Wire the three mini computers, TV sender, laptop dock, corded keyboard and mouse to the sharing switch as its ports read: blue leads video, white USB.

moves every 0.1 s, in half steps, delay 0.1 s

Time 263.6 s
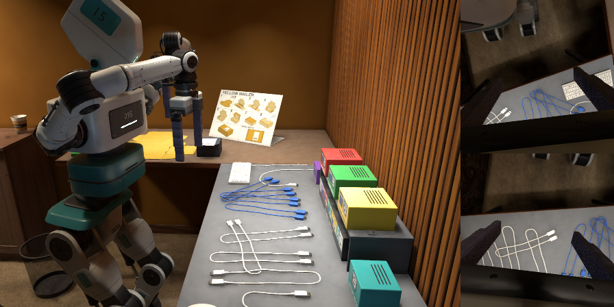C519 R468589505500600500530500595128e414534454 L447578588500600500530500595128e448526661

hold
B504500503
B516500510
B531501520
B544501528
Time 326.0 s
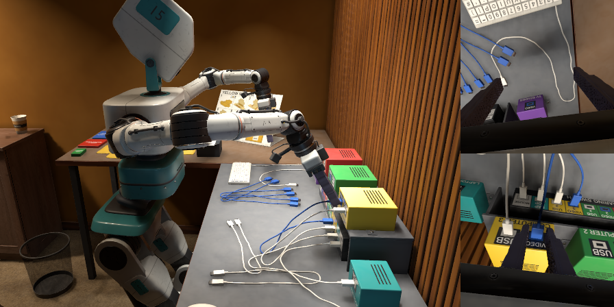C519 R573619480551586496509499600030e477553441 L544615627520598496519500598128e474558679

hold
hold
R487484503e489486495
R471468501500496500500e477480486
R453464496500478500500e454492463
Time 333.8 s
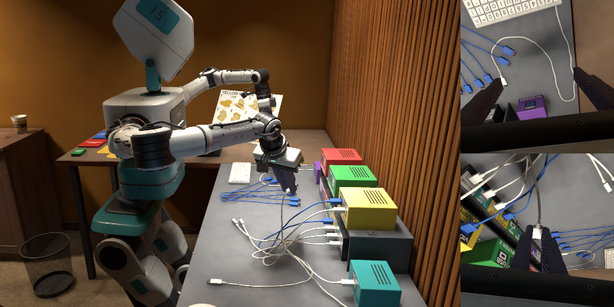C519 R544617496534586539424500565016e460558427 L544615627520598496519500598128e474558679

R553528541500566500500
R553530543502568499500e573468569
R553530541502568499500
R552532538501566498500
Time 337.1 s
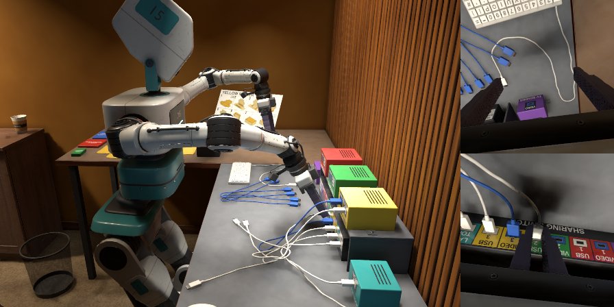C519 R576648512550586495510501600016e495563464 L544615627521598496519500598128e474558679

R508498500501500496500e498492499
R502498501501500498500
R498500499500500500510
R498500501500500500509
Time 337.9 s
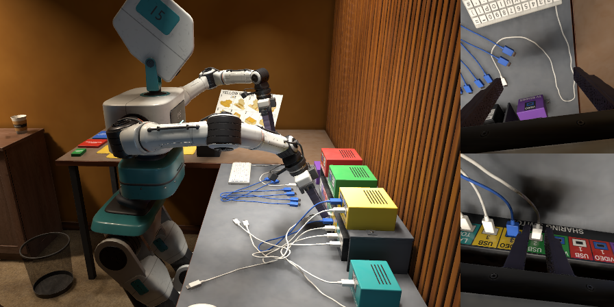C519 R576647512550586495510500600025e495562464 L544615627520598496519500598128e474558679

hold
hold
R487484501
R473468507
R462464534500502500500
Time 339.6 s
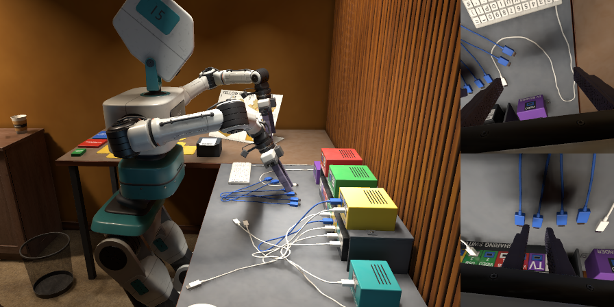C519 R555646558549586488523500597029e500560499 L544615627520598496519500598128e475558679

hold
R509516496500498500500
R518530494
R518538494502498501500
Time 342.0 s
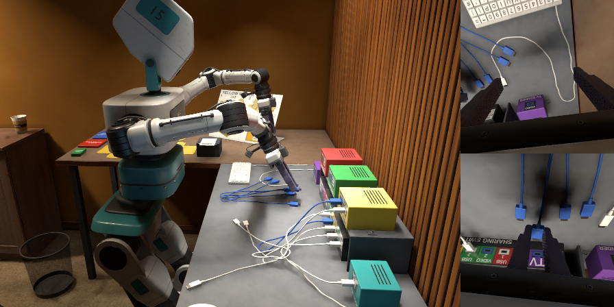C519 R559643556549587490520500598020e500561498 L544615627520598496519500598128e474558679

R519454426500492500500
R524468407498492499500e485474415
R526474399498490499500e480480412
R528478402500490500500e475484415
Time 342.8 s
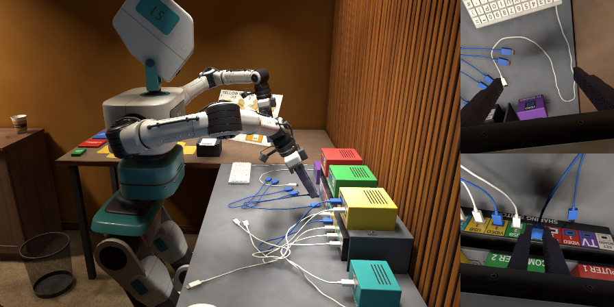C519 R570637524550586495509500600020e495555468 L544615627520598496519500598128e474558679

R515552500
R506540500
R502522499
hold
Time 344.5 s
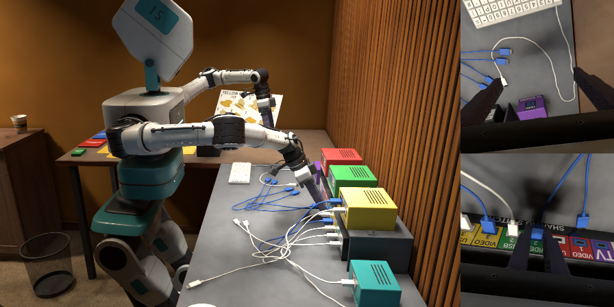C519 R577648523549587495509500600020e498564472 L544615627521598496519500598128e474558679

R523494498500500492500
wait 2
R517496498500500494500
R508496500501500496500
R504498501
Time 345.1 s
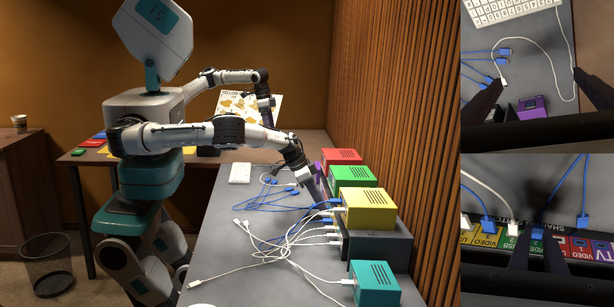C519 R577648523550587495509500600020e498564472 L544615627521598496519500598128e474558679

R499500502501500498510
hold
R498500501
hold
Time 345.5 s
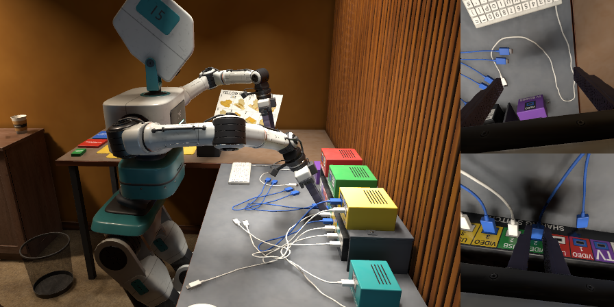C519 R577648523550586496509500600020e498564472 L544615627520598496519500598128e475558679

hold
hold
hold
hold
R489484501e497482497
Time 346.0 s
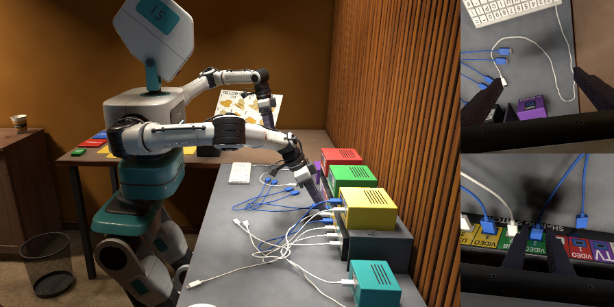C519 R577648523551586496509500600030e498564472 L544615627520598496519500598128e474558679

R477468509
R476466535500502500500
R483474564499502502509
R497488584499504502500
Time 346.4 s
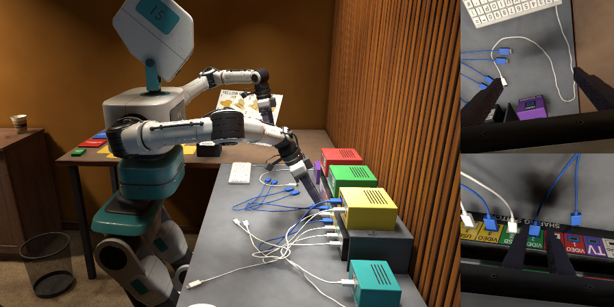C519 R573642526551586496509499600030e497560472 L544615627520598496519500598128e474558679

R508504587499504502500e516508583
R508522564
R505528536500502500500
R503520513
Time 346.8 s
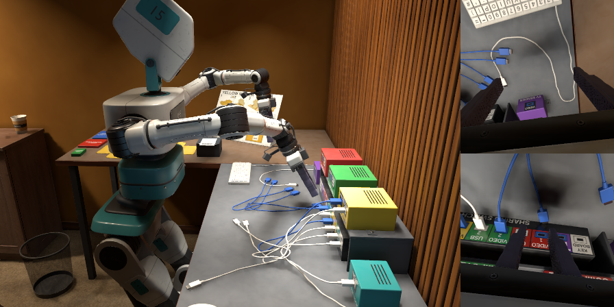C519 R574643543549587494511500599039e500562488 L544615627520598496519500598128e474558679

R501506502
hold
hold
R507516498500490500500
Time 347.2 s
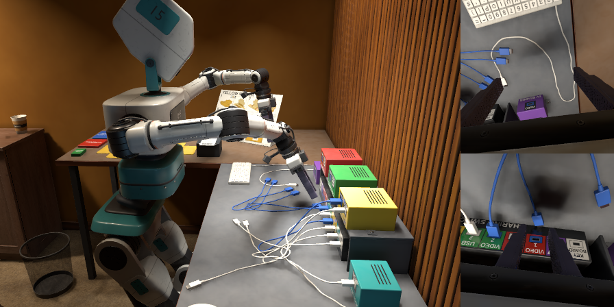C519 R574645545549587494512500599039e501564490 L544615627520598496519500598128e474558679

R515530498500484500500
R515538498500484500500
R513536499501486498500
R508532500501492498500
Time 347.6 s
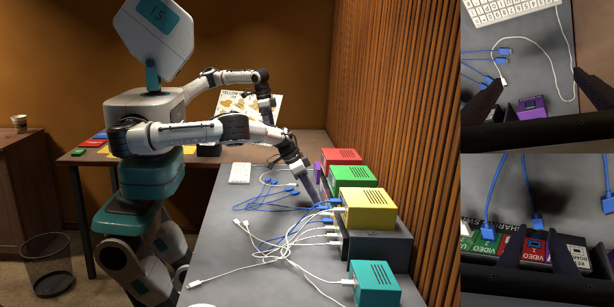C519 R576651545549587498503500600039e501568488 L544615627520598496519500598128e474558679

R502526501
R499514502
hold
hold
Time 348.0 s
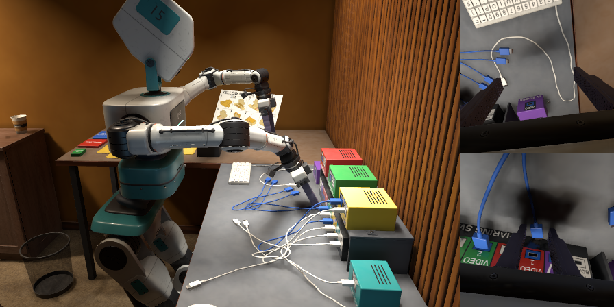C519 R577656545550586500500500600039e501571488 L544615627520598496519500598128e474558679

R500500500500500500461
hold
hold
hold
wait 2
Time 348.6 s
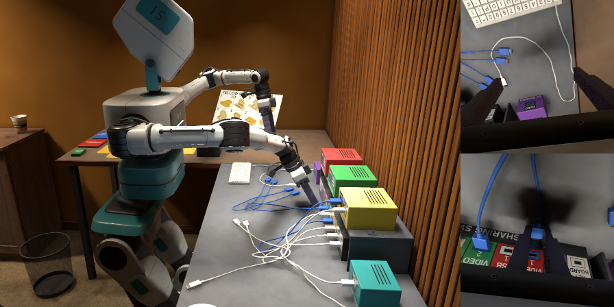C519 R577656545550586500500500600020e501571488 L544615627520598496519500598128e474558679

hold
hold
R488486499
R480468499e497468487
R484444500e495458486
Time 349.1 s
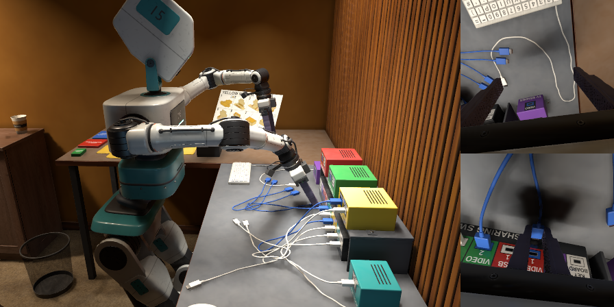C519 R575654544550586500500500600020e501570487 L544615627520598496519500598128e474558679

R494424500e493454488
R500414500e490452489
R499412498
R490414481500502500500
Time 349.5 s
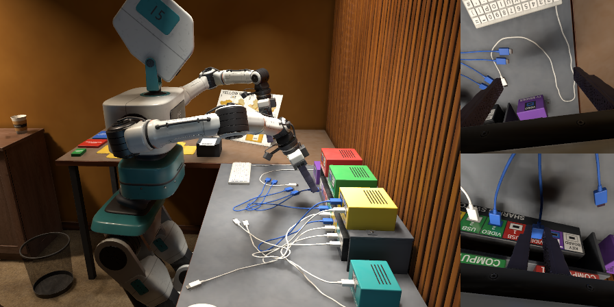C519 R574638544550586500500500600020e500560485 L544615627520598496519500598128e474558679

R480418460500504500500
R468426440500508500500
R463438428501510498500e467454436
R478462432501510498500e470468447
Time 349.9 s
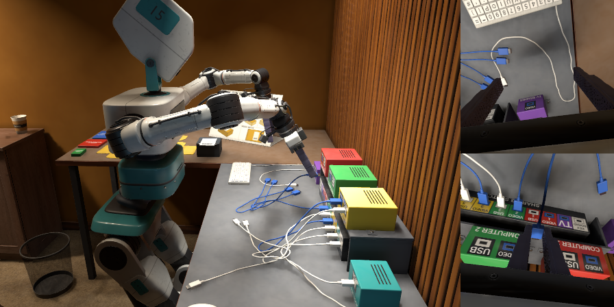C519 R569620534551586498504500600020e495551475 L544615627520598496519500598128e474558679

R500486444500508500500e484492465
R521508466e499506489
R532516488
R521512497
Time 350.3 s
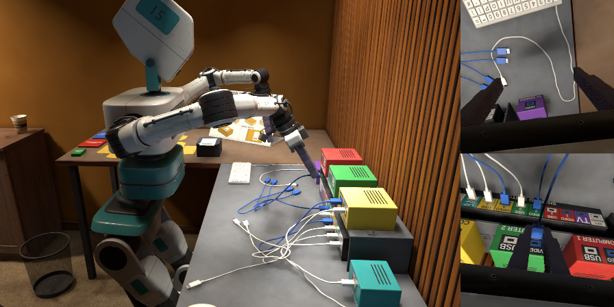C519 R570618524551586496508499600020e491547467 L544615627520598496519500598128e474558679

hold
R502500499
hold
hold
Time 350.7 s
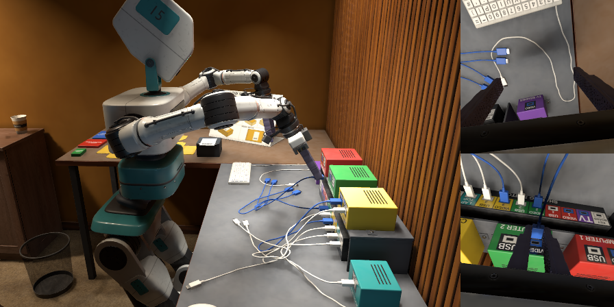C519 R572619524552586496508500600020e492548468 L544615627520598496519500598128e474558679

hold
hold
R508500500498502499500
R516500500
R518500501
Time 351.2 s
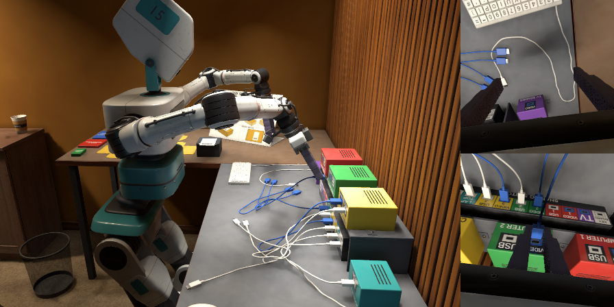C519 R573619524552586495509500600020e493549469 L544615627520598496519500598128e474558679

R516498500501500498500
R517498498
R521496497499500496500
R526494496
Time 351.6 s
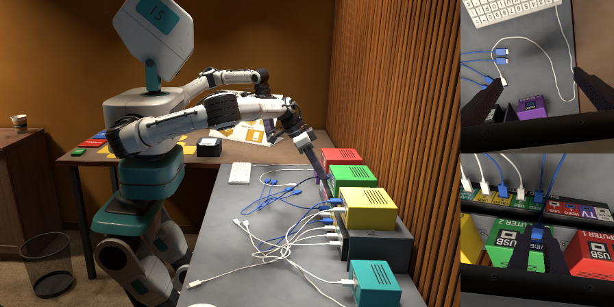C519 R576619524551586495509500600020e494550470 L544615627520598496519500598128e474558679

R530494497500500494500
R526494496
hold
hold
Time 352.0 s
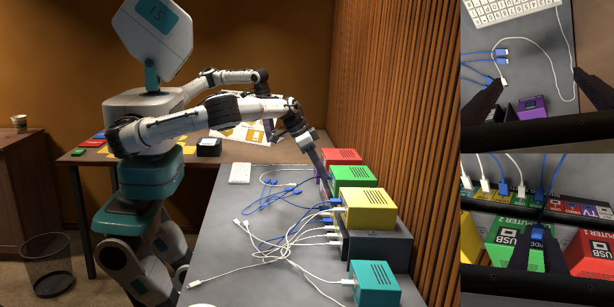C519 R578619524551586495509501600020e495551472 L544615627521598496519500598128e474558679

R515496498502500494500
R506498500501500496500
R502498501
R498500501501500498510
hold
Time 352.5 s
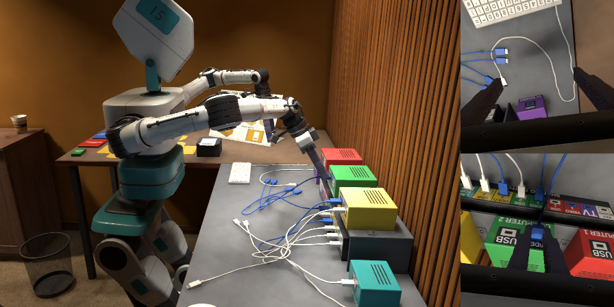C519 R578619524551586495508501600020e494551471 L544615627520598496519500598128e475558679

R498500501
hold
hold
hold
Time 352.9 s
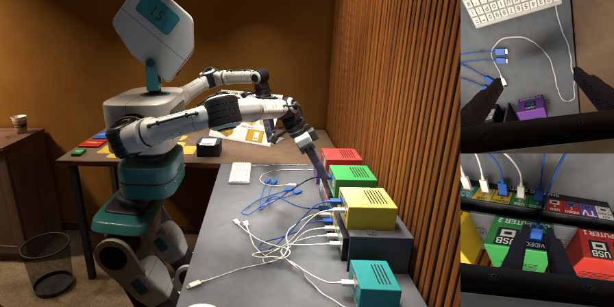C519 R577619524552586495509500600030e494551471 L544615627520598496519500598128e474558679

R485482500 L505510481499492496460
R468466498499500502500 L513520458500482494460
R451464473501500504500e473468462 L519528435501472490460
R438474445502500509500 L525536420499464487460
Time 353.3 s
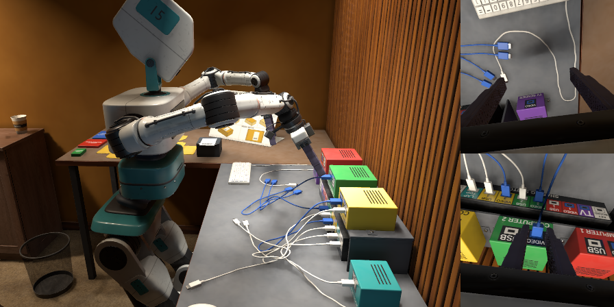C519 R572614524551586495508501600030e493548469 L546618621524597498510500600105e477557678

R432486420501498513500 L528542408500460485460
R431498408502498515500 L529546404500458485460
R431506401502498517500e440504414 L530546402502456484475
R431506401500496516500e436506421 L527544404502456484500
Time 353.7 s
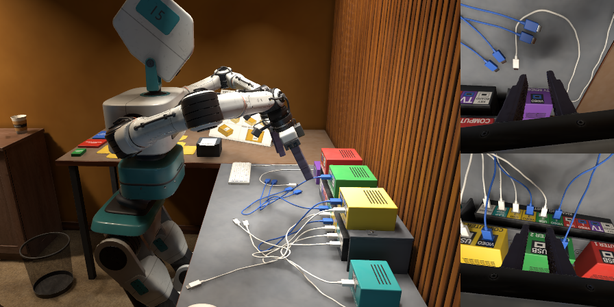C519 R558612506544590497507500600030e483545452 L552628601533594508479499598029e492554664

R431506399500496516500e434514427 L527542404504458485500
R431506399500498516500e429520430 L529544406506458485500
R431506399500498516500e427522438 L527542412505460487500
R431506401500498515500e427524446 L523538421505464489500
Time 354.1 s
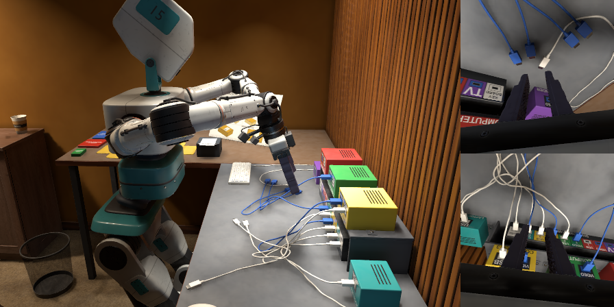C519 R543613484534594498505500600030e468548435 L559638580538589524449499586029e509555636

R433504406500498515500e428526452 L516538448503476490500
R436504411500498515500e435526462 L507536473502488494500
R449502427501498513500e447524472 L504522491
R463502445499498510500e463516482
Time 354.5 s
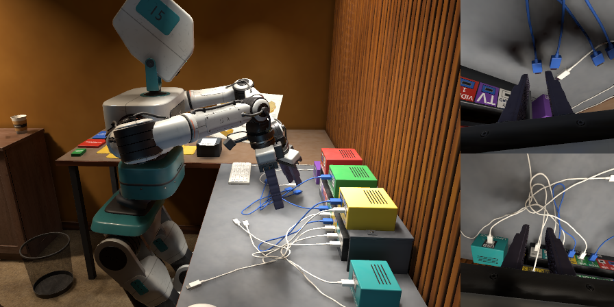C519 R529614464524597500503499600030e452554424 L561645570538587532436499577029e513562616

R479502468
hold
hold
hold
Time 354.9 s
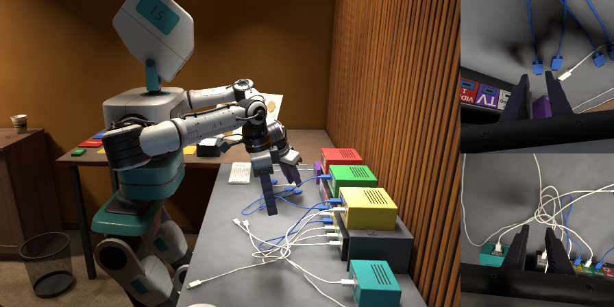C519 R525614458521598500502500600030e446556421 L562646570538587532436500577029e513562616

L500500500
hold
L503510503
L512524511500504500500
L515534514500506500500
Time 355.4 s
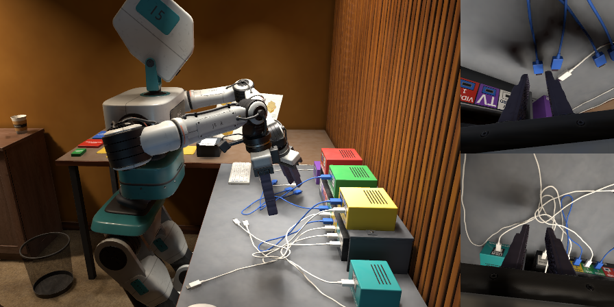C519 R525614458521598500502500600030e447556422 L562646570538587532436500577029e513563616

L513538514
L510534509501502498500
L505528503
L500520500
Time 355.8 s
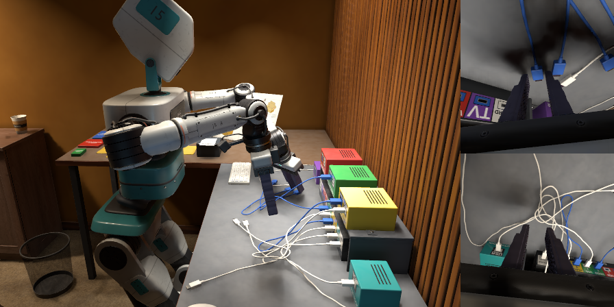C519 R526614458521598500502500600030e447556422 L565654573540586531439500579029e514567618

hold
hold
L500502500499500502470
hold
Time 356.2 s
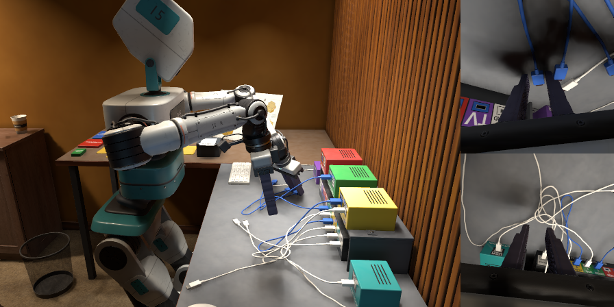C519 R525614458521598500502500600030e447556422 L565656573540586531439500579029e514569617

hold
hold
hold
hold
L499482502500500500500e499486504
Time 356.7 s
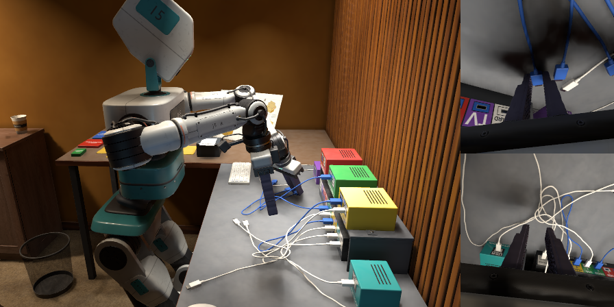C519 R525614458521598500502500600030e447556422 L565656573540587531439500579020e514569617

L499462502e497470503
L500444500
L501438496500504500500
L506434485500518500500
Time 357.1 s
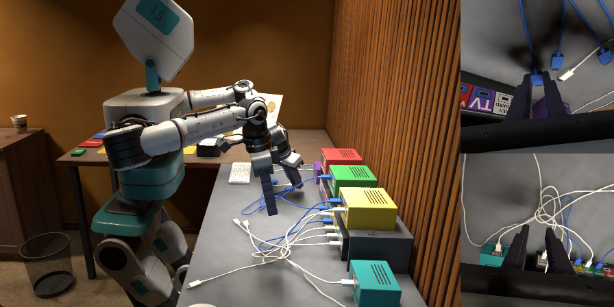C519 R525614458521598500502500600030e447556422 L565647573540587530439500580020e513564618

L508440475501532498500
L512454464501546498500
L514468454502556499500e493478519
L516474455502560499500e494484521
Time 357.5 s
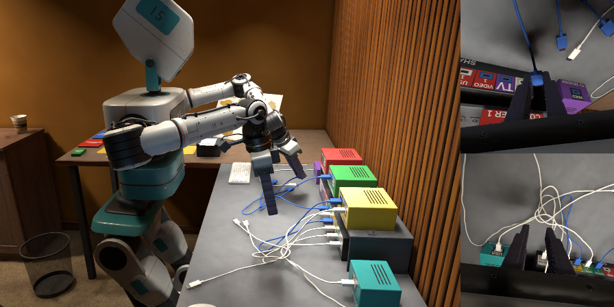C519 R525614458521598500502500600030e447556422 L567636567547586518464500593020e512558622

L516482455501558498500e495494526
L523506460499550498500e499510518
L529532466498538499500
L530550481500522500500
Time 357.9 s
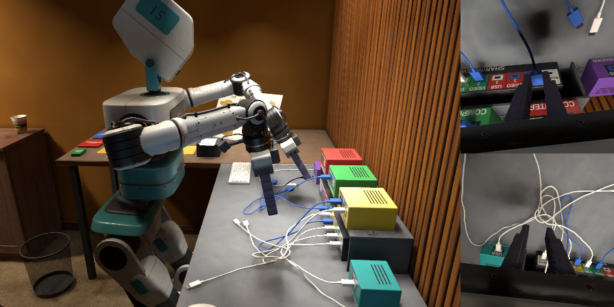C519 R525614458521598500502500600030e447556422 L571635557552585498503500600020e511556626

L522556493
L513552499
L506540500
L502522499
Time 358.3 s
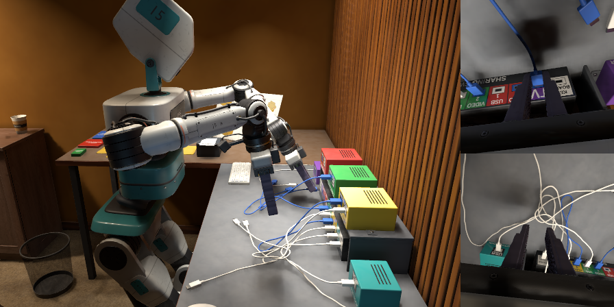C519 R526614458521598500502500600030e447556422 L575646556552586495510500600020e513564625

hold
hold
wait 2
L508500500
L515500498
